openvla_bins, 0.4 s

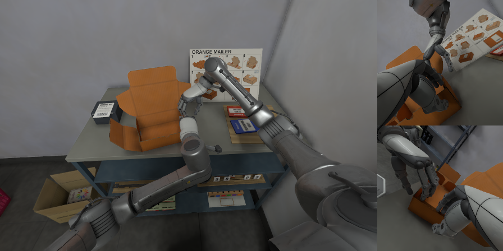R 10 -58 754, -4 72 69, -95 18 -24, 34, tips 14 26 134, 24 74 135, 6 77 135, -11 76 131. L 2 19 699, -9 19 98, 14 97 -18, 39, tips 14 -23 134, 23 -76 135, 6 -79 135, -11 -79 131. Base. Head -19 44. Camera 1409, 0 -73 -69

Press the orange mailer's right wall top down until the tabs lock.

119 124 118 126 132 127 110 128 128 128 129 126 128 128 126 128 128 128 128 128 130 130 128 128 128 60 128 128 128 129 126 129 128 128 128 128 128 128 128 128 128 128 128
